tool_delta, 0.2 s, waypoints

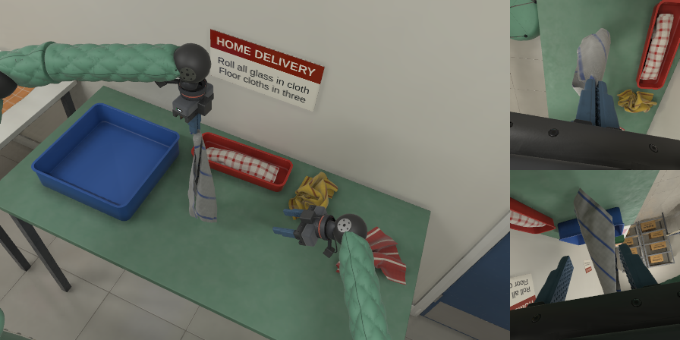R 163 1029 643, -77 50 41, -47 -1 -88, 61. L -96 806 785, 0 100 0, 52 0 86, 2. Camera 2140, 6 78 63, 100 -8 0

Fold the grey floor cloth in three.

L500497485500500495501
